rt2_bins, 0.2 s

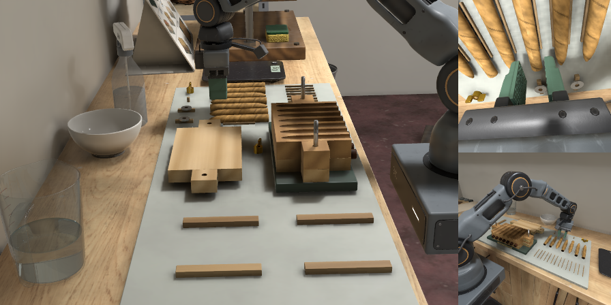R 534 -290 63, 0 1 -100, 0 100 1, 28. Base. Camera 480 1206 557, 2 -92 -40, -100 -1 -3

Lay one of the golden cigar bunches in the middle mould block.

0 128 128 127 128 128 128 180 128 128 128
